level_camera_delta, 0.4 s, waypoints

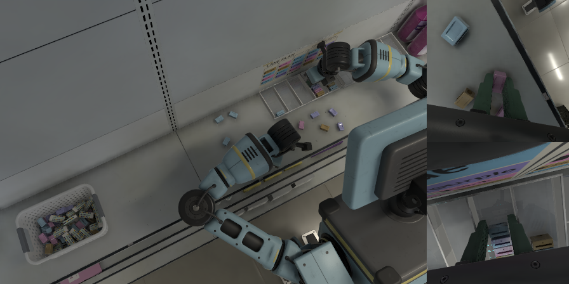R 368 1117 628, -8 99 15, 89 0 46, 30. L 204 1122 347, -1 100 0, -32 0 -95, 16. Base. Camera 2136, 1 94 34, 100 -1 0

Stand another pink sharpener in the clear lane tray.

R499458495500497501500 L505461507498479490496 B500500500
